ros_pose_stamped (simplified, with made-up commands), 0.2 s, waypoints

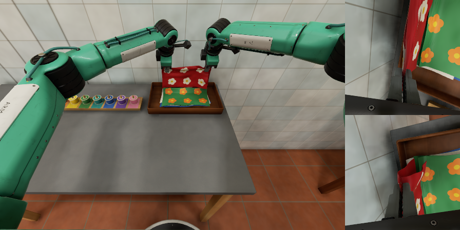R 811 -170 156, 41 -1 -91, -91 0 -41, 3. L 810 29 152, 42 1 -91, -91 0 -42, 3. Base. Head 0 46. Camera 138 0 516, 69 0 -72, 0 -100 0
right_pose: {position: {x: 0.8107, y: -0.1702, z: 0.1556}, orientation: {x: -0.690, y: 0.692, z: -0.153, w: 0.147}}
right_gripper: {position: 0.0029}
left_pose: {position: {x: 0.8097, y: 0.0293, z: 0.1521}, orientation: {x: -0.693, y: 0.689, z: -0.148, w: 0.155}}
left_gripper: {position: 0.0033}
base: {forward: 0.0000, left: 0.0000, turn_left: 0.000}
head: {pan: 0.003, tilt: 0.798}

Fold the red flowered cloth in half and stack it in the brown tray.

right_pose: {position: {x: 0.7735, y: -0.1708, z: 0.1371}, orientation: {x: -0.692, y: 0.693, z: -0.147, w: 0.139}}
right_gripper: {position: 0.0008}
left_pose: {position: {x: 0.7732, y: 0.0314, z: 0.1349}, orientation: {x: -0.694, y: 0.692, z: -0.138, w: 0.145}}
left_gripper: {position: 0.0007}
base: {forward: 0.0000, left: -0.0004, turn_left: 0.000}
head: {pan: 0.006, tilt: 0.796}
